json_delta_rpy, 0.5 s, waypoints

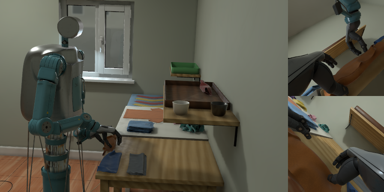R 360 -71 25, 36 7 -93, 91 19 37, 31, tips 15 24 125, 21 70 125, 4 70 125. L 317 69 6, 86 -26 -43, -42 12 -90, 74, tips 15 -2 124, 21 -92 125, 4 -91 125. Base. Camera 626 -1968 710, -5 98 -21, 100 6 4

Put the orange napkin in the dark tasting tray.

{"right": {"position": {"x": 0.2, "y": 0.3, "z": -1.1}, "rotation": {"roll": 0.0, "pitch": -0.1, "yaw": 0.0}, "grip": 0.36, "thumb": {"thumb_x": 0.8, "thumb_y": -2.2, "thumb_z": 0.5}, "index": {"index_x": -0.1, "index_y": 0.7, "index_z": 0.0}, "middle": {"middle_x": 0.0, "middle_y": 0.4, "middle_z": 0.4}}, "left": {"position": {"x": -7.0, "y": 0.7, "z": 15.3}, "rotation": {"roll": 1.1, "pitch": 2.3, "yaw": 1.2}, "grip": 0.78, "thumb": {"thumb_x": 0.0, "thumb_y": 0.3, "thumb_z": 0.0}, "index": {"index_x": -0.1, "index_y": -0.2, "index_z": 0.0}, "middle": {"middle_x": 0.1, "middle_y": -0.2, "middle_z": 0.0}}}
